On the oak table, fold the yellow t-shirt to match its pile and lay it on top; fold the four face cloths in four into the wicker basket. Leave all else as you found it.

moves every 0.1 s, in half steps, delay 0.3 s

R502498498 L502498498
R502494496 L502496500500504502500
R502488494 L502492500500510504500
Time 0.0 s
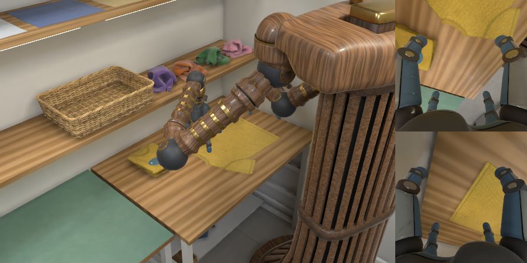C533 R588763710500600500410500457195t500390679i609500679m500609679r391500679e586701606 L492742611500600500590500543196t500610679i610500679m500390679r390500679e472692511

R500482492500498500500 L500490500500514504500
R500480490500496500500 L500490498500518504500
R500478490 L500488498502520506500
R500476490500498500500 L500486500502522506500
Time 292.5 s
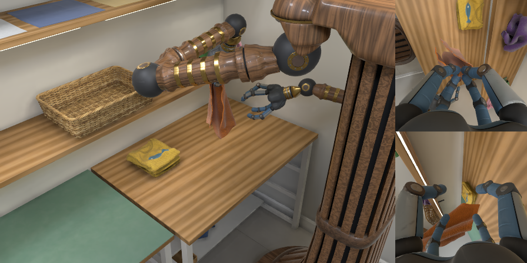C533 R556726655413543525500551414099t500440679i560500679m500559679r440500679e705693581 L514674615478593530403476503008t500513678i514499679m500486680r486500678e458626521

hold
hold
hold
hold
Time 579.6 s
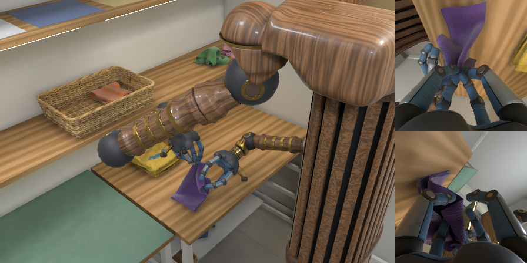C533 R499768563427531440473405484042t500470678i530500679m500531679r470500679e629708548 L488750580536592512407536504004t500511678i516498681m499488679r495500677e436658474

hold
hold
hold
hold
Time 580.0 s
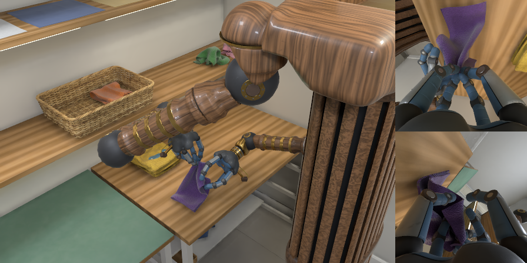C533 R499768563427531440473405484042t500470678i530500679m500531679r470500679e629708548 L488750580536592512407536504004t500511678i516498681m499488679r495500677e436658474

hold
hold
hold
hold
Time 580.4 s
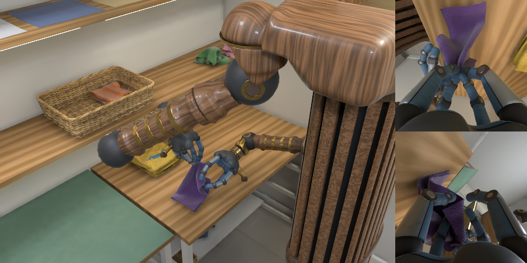C533 R499768563427531440473405484042t500470678i530500679m500531679r470500679e629708548 L488750580536592512407536504004t500511678i516498681m499488679r495500677e436658474

Rr501500500
R502500502t500504500i496500500m500495500r505500500
R502500506
R502498508t500504500i496500500m500495500r505500500
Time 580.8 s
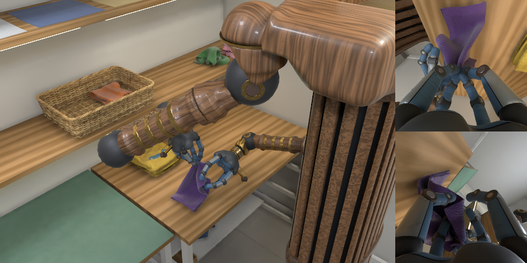C533 R499768563427531440473405484042t500470678i530500679m500531679r470500679e629708548 L488750580536592512407536504004t500511678i516498681m499488679r495500677e436658474

R502498508t500504500i495500500m500495500r506500500
R502498508t500504500m500495500r505500500
R502500506t500504500i495500500m500495500r506500500
R504500506t500504500i495500500m500494500r506500500
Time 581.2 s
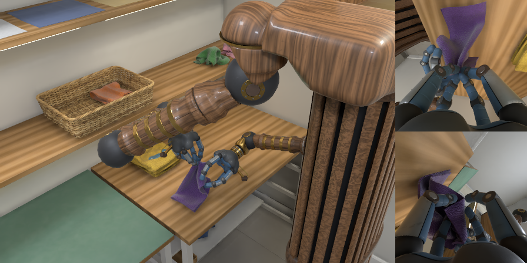C533 R499768564427531440473405484033t500474678i527500679m500526679r475500679e628708548 L488750580536592512407536504004t500511678i516498681m499488679r495500677e436658474

R504498508t500504500i495500500m500494500r506500500
R502498508t500504500i495500500m500494499r506500499
R502500506t500504500i495500500m500494499r506500499
R502500504t500504501i495500500m500494500r506500500
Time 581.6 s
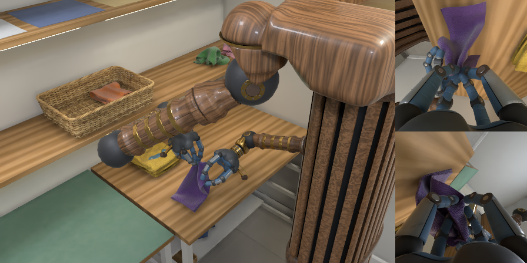C533 R499768566427531440473405484022t500479679i521500679m500520679r481500679e627708548 L488750580536592512407536504004t500511678i516498681m499488679r495500677e436658474

Rt500505500i495500500r506500500
Rt500506499i494500500m499493499r507501499
Rt500508499i494500500m499492499r510501500
Rt500503498i493500499m499496498r506500498
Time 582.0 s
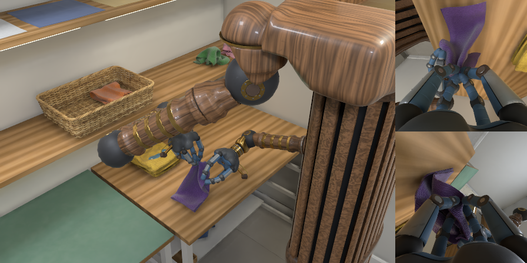C533 R500768568427531440473405484014t500482680i516500679m501516680r486499680e626708548 L488750580536592512407536504004t500511678i516498681m499488679r495500677e436658474

Ri492500500r505500497
Ri491501500r504500495
Ri491501499
Rt500514493i481501486m499478488r525500486
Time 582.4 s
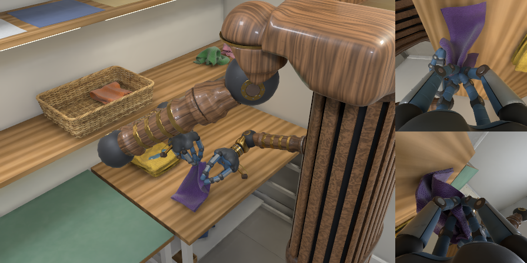C533 R500768568427531440473405484013t500484681i511499680m502516682r487500683e626708548 L488750580536592512407536504004t500511678i516498681m499488679r495500677e436658474

Rt500524485i466500471m499463474r541500472
Rt500532477i455500456m499453461r553500457
Ri456501459
Rm497457463
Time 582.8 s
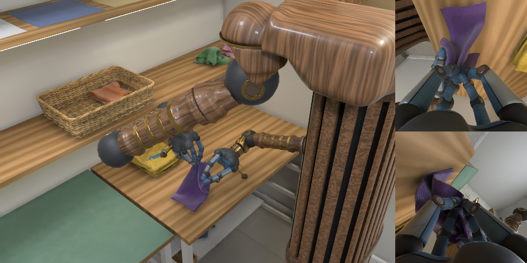C533 R500768568427531440473405484007t500486679i507499681m503513680r486500682e626708548 L488750580536592512407536504004t500511678i516498681m499488679r495500677e436658474

hold
hold
hold
hold
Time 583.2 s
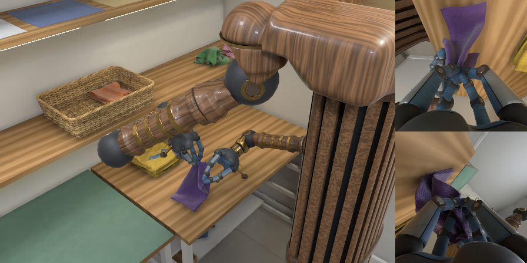C533 R500768568427531440473405484004t500487678i507498680m503510679r488500681e626708548 L488750580536592512407536504004t500511678i516498681m499488679r495500677e436658474

hold
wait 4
R502498498498504494500 L504500502
R504496500496508488500 L506502506498500500500
R506496500496512484500 L508504508
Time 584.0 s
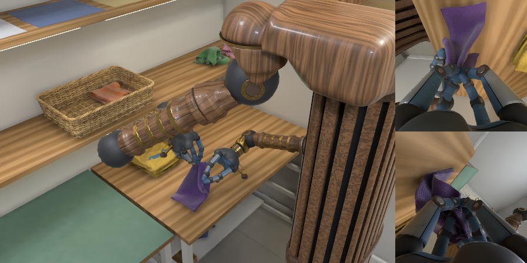C533 R500768568427531440473405484004t500487678i507498680m503510679r488500681e626708548 L488750580536592512407536504004t500511678i516498681m499488679r495500677e436658474

R506496500496516482500 L510504510498500500500
R506496498496516480500 L510506510498500500500
R506494498496518480500e532496502 L510506510498502500500
R506496498496520478500 L510506512498502500500
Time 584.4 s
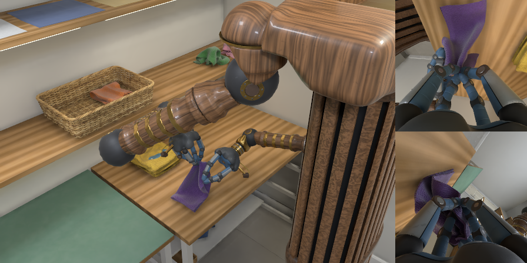C533 R500768568426537444463408489004t500487678i508498680m503510679r488500681e630708548 L489751581536592511407536504004t500511678i516498681m499488679r495500677e437658476

R506496498496520476500 L510506512498500498500
R506494500498522478500 L510508512498500498500
R506496498500524478500 L510508512
R506496496502524476500 L510508512500500498500
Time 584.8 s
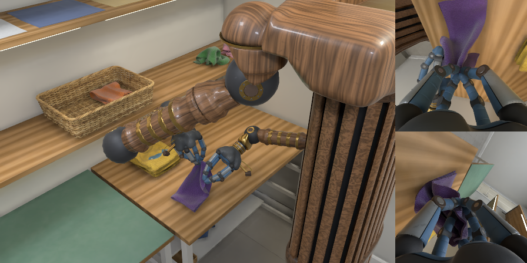C533 R501768568426548453447415498004t500487678i508498680m503510679r488500681e638706547 L491753584537592509407537504004t500511678i516498681m499488679r495500677e438659481

R506496496504524476500 L506510510500500498500
R504496496506524478500 L506510510
R502496496508524480500 L506510510500500498500
R502496494512522480500 L506512508500500496500
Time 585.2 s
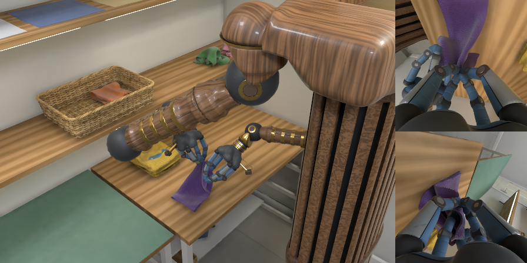C533 R502768568428561466433426509004t500487678i508498680m504510679r488500681e644705546 L493755587539592508408539504004t500511678i516498681m499488679r495500677e440661484

R502498492514522480500 L504512506
R502498492516522482500 L502512504502500498500
R500498494516522482500 L500514504502500498500e506502508
R500500494516524482500 L500514502502500496500
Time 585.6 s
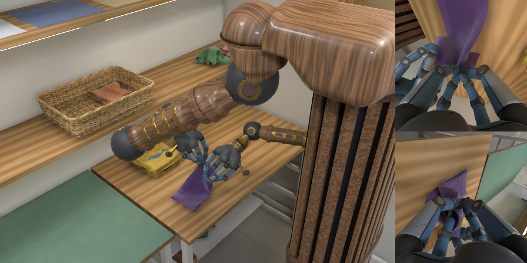C533 R503767568434574484425436516004t500487678i508498680m504510679r488500681e646704543 L494758589541591507409541504004t500511678i516498681m499488679r495500677e442662487

R500500494518524484500 L500512502
R500500492518522484500 L496512500504500498500
R500500492518520484500 L498512500504500496500
R500502492516520486500 L498512498504500496500
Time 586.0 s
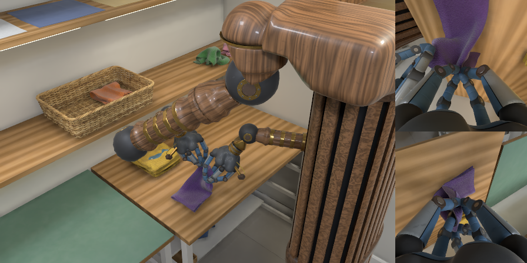C533 R503768568444583504420444523003t500487678i508498680m504510679r488500681e644704540 L494761590543590508410543505004t500511678i516498681m499488679r495500677e444663488

R498502494516520488500 L498510498504500496500
R500500494516518488500 L498510498
R498498494514516488500 L500510500504500498500
R500500494512514490500 L500508500504500498500
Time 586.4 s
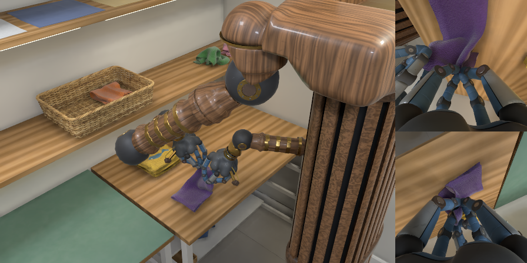C533 R503768567455586522418450529003t500487678i508498680m504510679r488501681e639706538 L493764590546588510411545506004t500511678i516498681m499488679r495500677e445666487

R500500496512512492500 L498506498502500498500
R502500496508508494500
hold
hold
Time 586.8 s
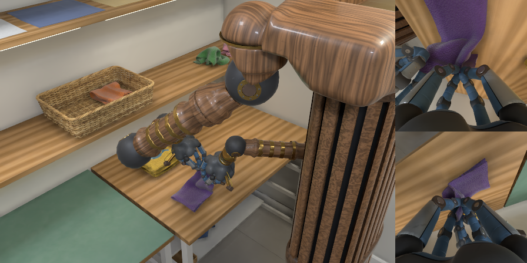C533 R503769567465586536418453534003t500487678i508498680m504510679r488501682e633707538 L493766590547587512412547507004t500511678i516498681m499488679r495500677e446668485

hold
R496502496504502496500 L498500496502500498500
R492504490508502492500 L492504492504500496500
R488504486510502490500 L488506488504500496500
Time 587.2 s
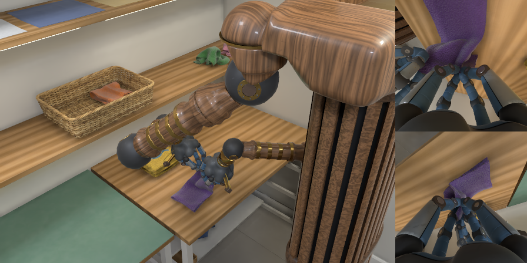C533 R503769566468586539418454534003t500487678i508498680m504510679r488501682e630707539 L493767590548587512412547507004t500511678i516498681m499488679r495500677e447668485

R486504484512504488500 L488506488506500496500
R484506482514504484500 L486506486506500494500
R484508480514504482500 L484508486506500494500
R484510480514504482500 L484510486506500494500
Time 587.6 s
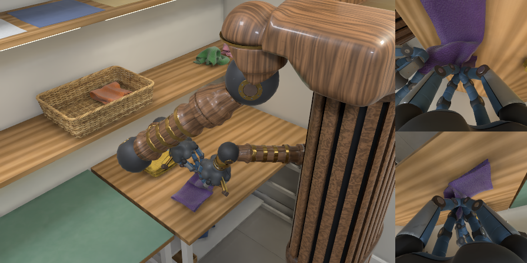C533 R501770565473585545416457533003t500487678i508498680m504510679r488501682e625708539 L491768589550585514413549509004t500511678i516498681m499488679r495500677e447669482

R482512480516502480500 L484510486506500494500e504510480
R482516480514502480500 L484512484508500494500e504510480
R482518480514502478500 L482512484508500494500
R484520482512502478500 L484512486508500492500
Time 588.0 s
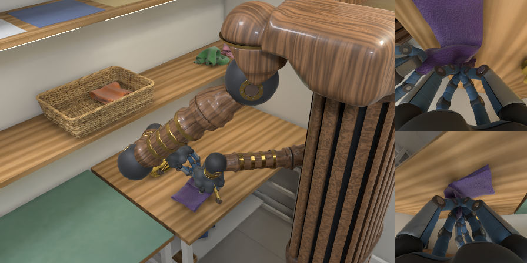C533 R498772561486583555412465531003t500488678i508498680m504510679r488501682e612709540 L487770586554582518416553511004t500511678i516498681m499488679r495500677e448672477

R484522484512502480500 L484514488508500492500
R486524486510500480500 L486514488506498494500
R486524486508500480500 L488512490506498496500
R488524488506500482500 L490512492506500494500
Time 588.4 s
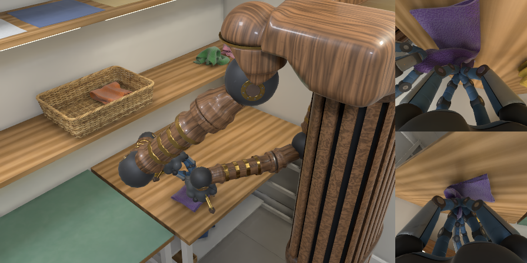C533 R494776557500577564407476529003t500488678i508498680m504510679r488501682e595708541 L483773582559578523419557515004t500511678i516498681m499488679r495500677e449675472

R490520488506498484500 L492510492506500494500
R494518490504498486500 L492508494504500496500
R494516492502500488500 L494506494504500498500
R498508494 L498504498
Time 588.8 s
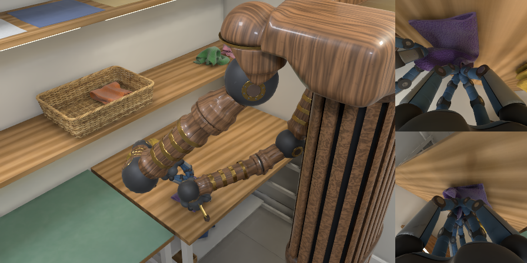C533 R490782555511571569405488528003t500488678i508498680m504510679r488501682e580704540 L480776580562574527422560517004t500511678i516498681m499488679r495500677e452678469

R502500496500500498500
R504500498
hold
R502500498498498500500
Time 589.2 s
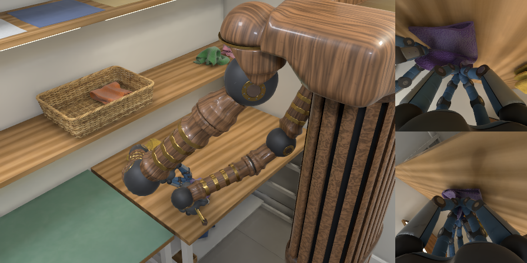C533 R489784554516568571404494527003t500488678i508498680m504510679r488501682e571701538 L478777579564572528423561519004t500511678i516498681m499488679r495500677e454680468

R502500496498494494500 L500500500
R502500496500492488500 L496502498
R500500496500488484500 L494502498500498498500
R502500498500484480500 L492504498
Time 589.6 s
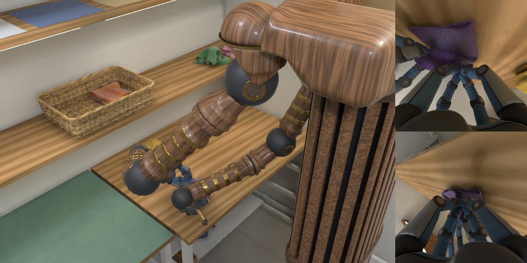C533 R489784554516568571404495526003t500488678i508498680m504510679r488501682e570701538 L478777579563572528423561519004t500511678i516498681m499488679r495500677e454680468

R502500498500482476500 L492506496502500500500
R502502498500482474500 L492506496502500500500
R500502496500482472500 L490506494
R500502496500480472500 L490508494502500498500
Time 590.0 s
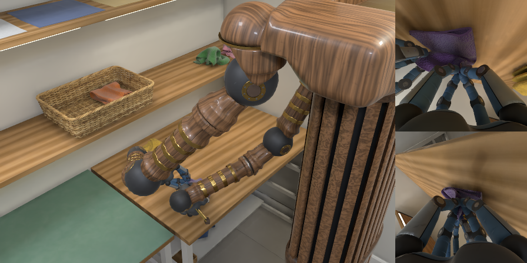C533 R489785554518565573402509517003t500488678i508498680m504510679r488501682e567700537 L476779578564571529423561519004t500511678i516498681m499488679r495500677e454680468

R500500498500480472500 L490508494e498498510
R502502498500482474500 L490506494
R500500498500484476500 L490504494
R502500498500484478500 L492506494
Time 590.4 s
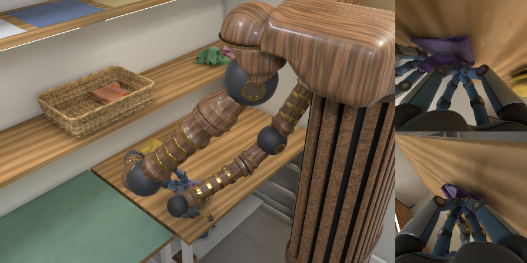C533 R489785554521561577404529503003t500488678i508498680m504510679r488500682e562697536 L473781577565570530424562520004t500511678i516498681m499488679r495500677e455681468

R502498498500486482500 L494506496
R504500498500490484500 L496502498502500500500
L498500498
R502498498500498498500
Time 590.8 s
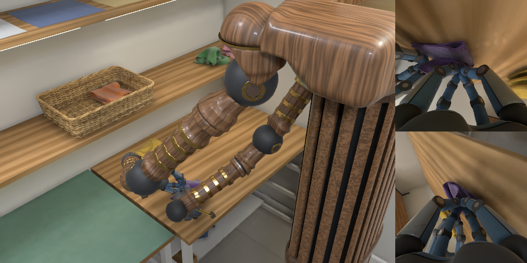C533 R488785554522557580412546491003t500488678i508498680m504510679r488500682e557694534 L471782576565570530424562520004t500511678i516498681m499488679r495500677e454680469

hold
R502498500
Rt500528479i456502461m496458464r550500458
Rt500520485i468502473m496469475r538500470
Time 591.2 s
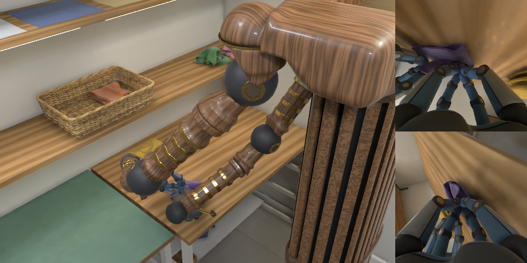C533 R488785554522555580415551488003t500488678i507498680m504510679r488500682e555693532 L470783575565570530424562521004t500511678i516498681m499488679r495500677e455681469

Rt500504495i494502491m496492491r512500488
Rt500491501i513502499m496510500r493499497
Rt500489502i515502500m496512501r490499497
Rt500488503i516502502m496513502r490499498
Rt500495502i508500502m499508502r493500500
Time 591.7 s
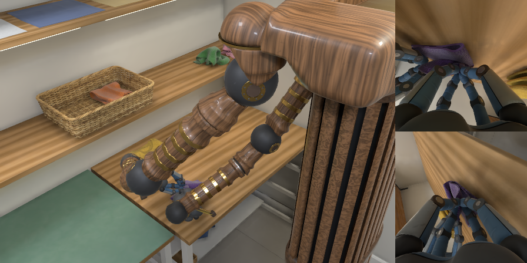C533 R488785554522555580415551488005t500487676i509498677m503512677r486501680e555693532 L470783575565570530424562520004t500511678i516498681m499488679r495500677e455681469

Rt500500501i502500501m500502501r498500501
Rt500502500m501499500
hold
Ri499500500 L502498500
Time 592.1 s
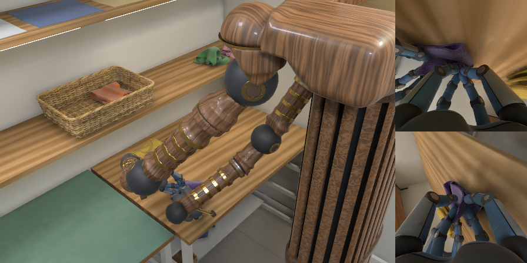C533 R488785554522555580415551488029t500476680i524500679m499525679r476500678e555693532 L470783575565570530424562520004t500511678i516498681m499488679r495500677e455681469

Rm500499500
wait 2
R502498498
R498494484
R494490466
R492488456
R492486454
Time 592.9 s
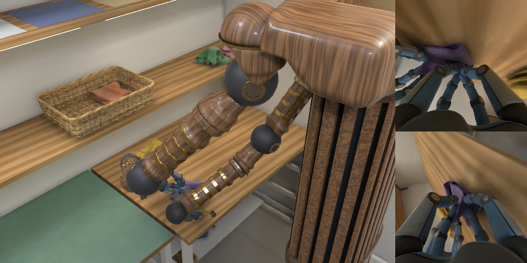C533 R488785553522555580415551488025t500478679i522500679m500523679r477500679e555693532 L470783575565570530424562520004t500511678i516498681m499488679r495500677e455681469

R496480456498502504500
R500476460496504508500
R508476470492504514500
R512472480488506520500
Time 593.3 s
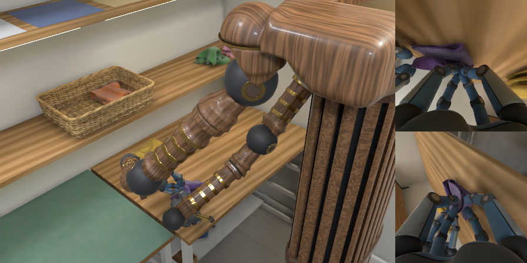C533 R486783543522555581415551488025t500478679i522500679m500523679r477500679e551689526 L470783575565570530424562520004t500511678i516498681m499488679r495500677e455681469

R520468490484504522500
R522464498482502520500
R522466504482500516500
R520466508482498512500
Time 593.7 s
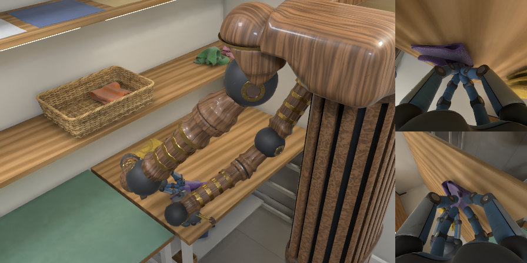C533 R487777537517564575409539488025t500478679i522500679m500523679r477500679e558695530 L470783575565570530424562520004t500511678i516498681m499488679r495500677e455681469

R518468512482496510500
R516470514484494510500
R516472516484494508500
R514474516486496508500
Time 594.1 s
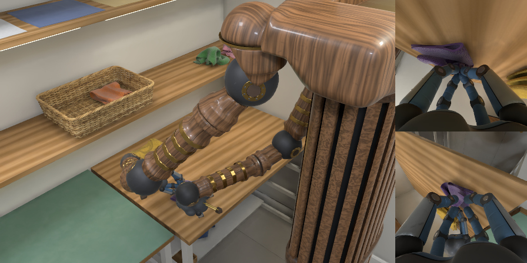C533 R490770537509576564405526482025t500478679i522500679m500523679r477500679e576703537 L470783575565570530424562520004t500511678i516498681m499488679r495500677e455681469

R512478516488498508500
R510482512488498506500
R508488506492498504500
hold
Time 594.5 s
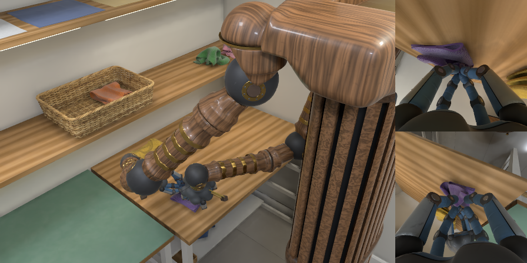C533 R493765540501584554404517476025t500478679i522500679m500523679r477500679e588707540 L470783575565570530424562520004t500511678i516498681m499488679r495500677e455681469

hold
hold
R508498508498492498500t500496500i504500500m500504500r496500500
R516496518496484496500t500494500i506500500m500506500r494500500
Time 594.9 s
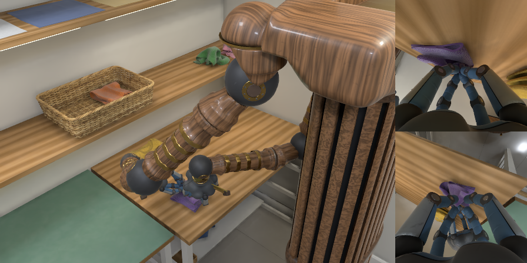C533 R494763541498587550404513474025t500478679i522500679m500523679r477500679e593708540 L470783575565570530424562520004t500511678i516498681m499488679r495500677e455681469

R522496524494480496500i506500500
R524496524494476496500
R524496526494474496500
R524496530492472496500
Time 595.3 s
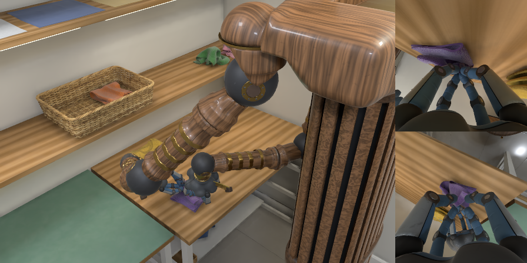C533 R495763543496588548407515466033t500473679i526500679m500526679r473500679e596708541 L470783575565570530424562520004t500511678i516498681m499488679r495500677e455681469

R526496534492470496500
R526496536492468494500
R526498538492466494500
R526500542490466494500
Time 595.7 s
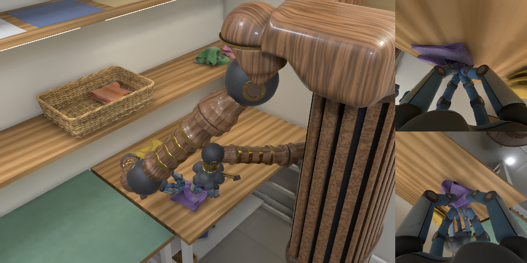C533 R500762549490591541417515447037t500472679i529500679m500528679r471500679e608709540 L470783575565570530424562520004t500511678i516498681m499488679r495500677e455681469

R524500546490466492500
R520502550490466492500
R518506552490466494500
R514506556490466494500
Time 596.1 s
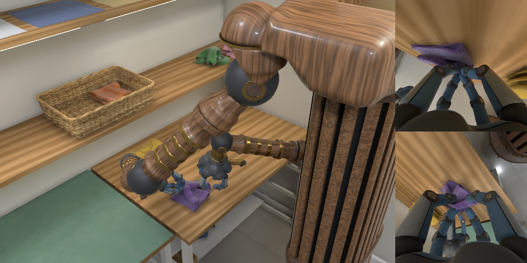C533 R505762558485594531434514426037t500472679i529500679m500528679r471500679e618709539 L470783575565570530424562520004t500511678i516498681m499488679r495500677e455681469

R512508558492466494500
R508510558492468494500
R504512558492470494500
R502512556492470494500
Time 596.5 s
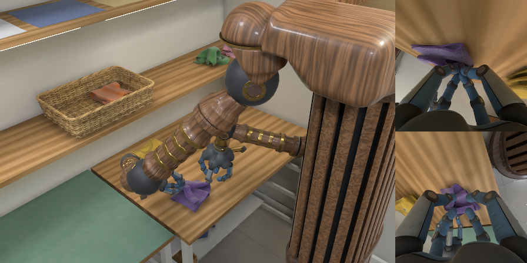C533 R508763569484597519457510410037t500472679i529500679m500528679r471500679e622709539 L470783575565570530424562520004t500511678i516498681m499488679r495500677e455681469

R502512554492472494500
R502512552494474494500
R500512548494478494500
R500512542494480496500
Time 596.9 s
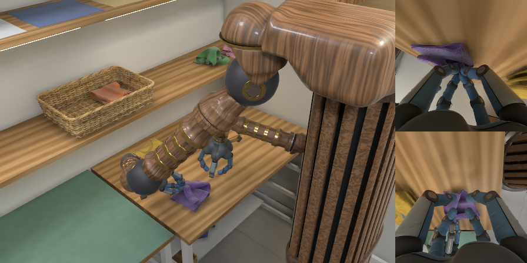C533 R509766582485599509480506402037t500472679i529500679m500528679r471500679e618709541 L470783575565570530424562520004t500511678i516498681m499488679r495500677e455681469

R500508538496482496500
R500506532498486496500
R500504518498492498500
hold
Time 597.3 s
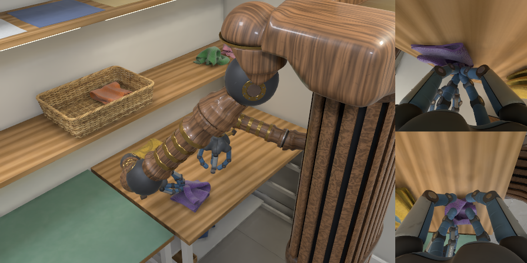C533 R508769592488599501497501400037t500472679i529500679m500528679r471500679e611709545 L470783575565570530424562520004t500511678i516498681m499488679r495500677e455681469

hold
hold
R496506500
R488512502496500498500
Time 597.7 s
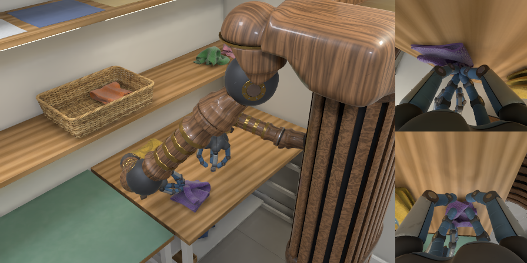C533 R508770595490599499502499400037t500472679i529500679m500528679r471500679e607709547 L470783575565570530424562520004t500511678i516498681m499488679r495500677e455681469

R480518502494500498500
R476522502492500498500
R474524502492500498500
R476524502492500496500
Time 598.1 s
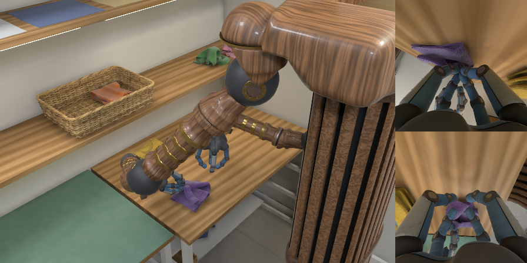C533 R506772595491600498502498400037t500472679i529500679m500528679r471500679e605709547 L470783575565570530424562520004t500511678i516498681m499488679r495500677e455681469

R476522500492500498500
R476520502494500498500
R482518502496500498500
R486514502496500500500
